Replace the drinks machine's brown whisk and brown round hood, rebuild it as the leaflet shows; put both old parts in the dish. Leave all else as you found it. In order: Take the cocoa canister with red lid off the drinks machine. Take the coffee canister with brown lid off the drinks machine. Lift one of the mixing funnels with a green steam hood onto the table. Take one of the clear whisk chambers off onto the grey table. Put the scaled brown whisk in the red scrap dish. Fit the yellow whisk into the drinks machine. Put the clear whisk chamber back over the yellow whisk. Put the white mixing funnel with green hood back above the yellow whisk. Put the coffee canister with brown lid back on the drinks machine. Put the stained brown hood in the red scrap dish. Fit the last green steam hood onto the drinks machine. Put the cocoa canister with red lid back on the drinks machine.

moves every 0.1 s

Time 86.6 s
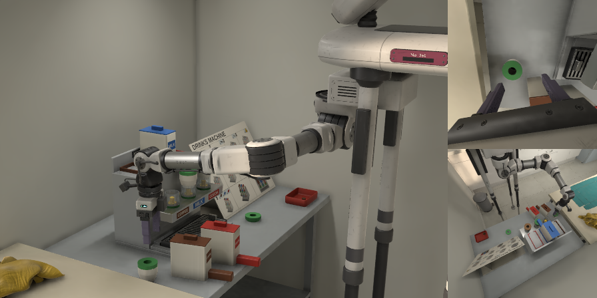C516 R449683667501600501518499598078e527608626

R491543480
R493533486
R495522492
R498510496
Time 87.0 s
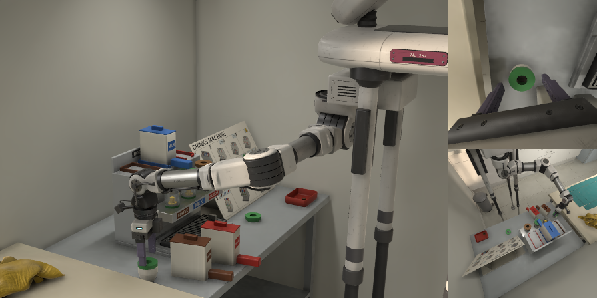C516 R446695661500600501518499598078e526616627

hold
R500500500
hold
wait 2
R500511500
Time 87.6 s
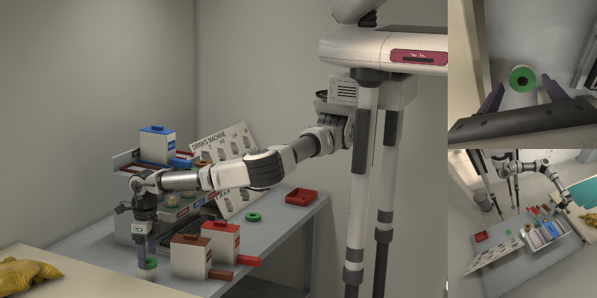C516 R446696661500600501518499598078e526616628

R500523500
R500529501
R500525500499500500475
R500516501
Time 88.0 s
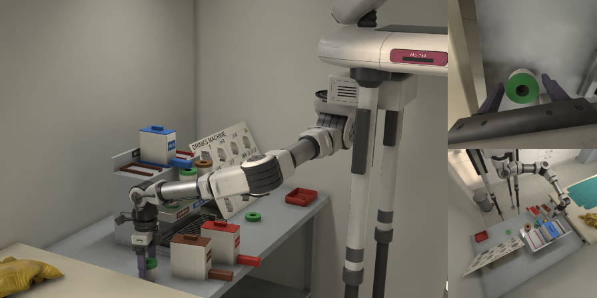C516 R446704661500600501518499598078e525621629

R500507500
hold
hold
hold
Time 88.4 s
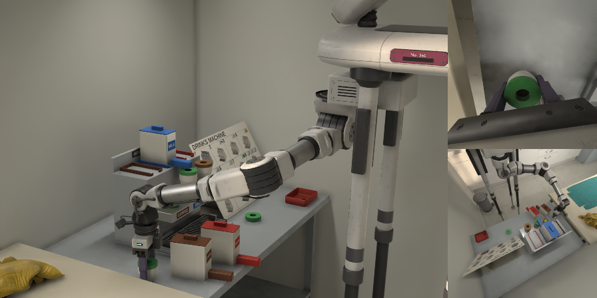C516 R446707661500600500518500598057e525622629

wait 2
R500489500e503497497
R500477500
R500470499
R499473500
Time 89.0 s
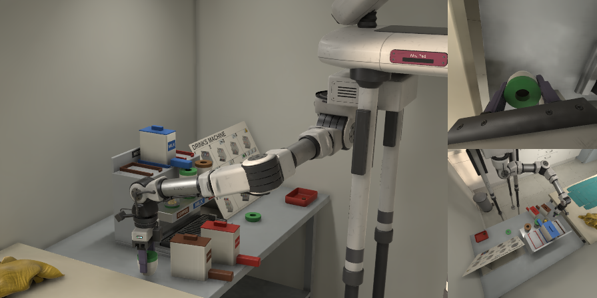C516 R446701661500600500518500598057e526619628

R500484500
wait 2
R500500500
hold
R501494502
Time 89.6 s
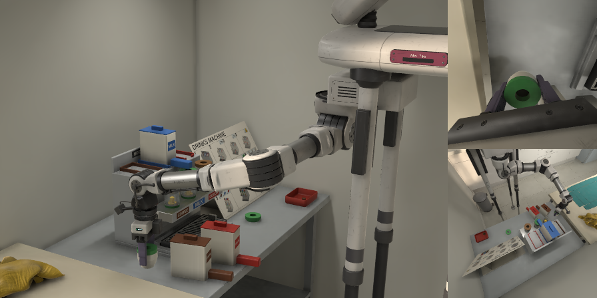C516 R446696661500600500518500598057e526616628

R502484507
R503470514
R505458520500502500500
R507451526501505500500
